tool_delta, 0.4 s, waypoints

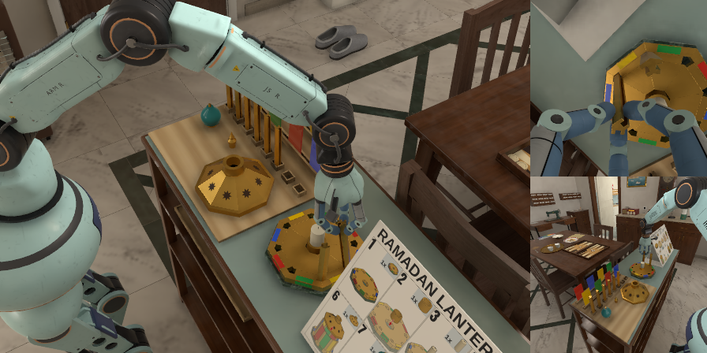R 145 903 693, 14 98 -13, -72 19 66, 10, tips 0 -12 146, 12 7 146, -11 6 146. Base. Camera 1052, -1 74 67, 100 1 0

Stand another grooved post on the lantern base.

R500490503490500500490t500508496i487494493m513496493 B500500500
